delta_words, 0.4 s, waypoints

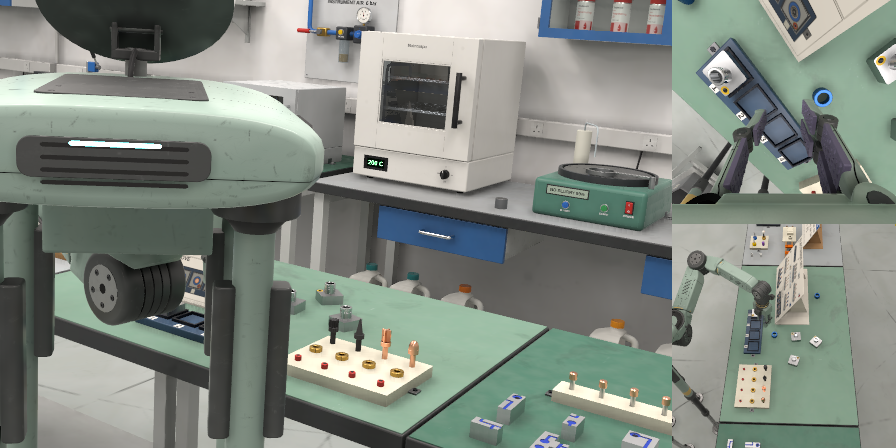R -190 483 1618, -5 100 -2, 93 5 36, 44. Base. Camera 584, 1 22 98, 100 -7 0

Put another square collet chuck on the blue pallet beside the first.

R right 80 down 6 away 46 cw 29 tipleft 2 B500500500
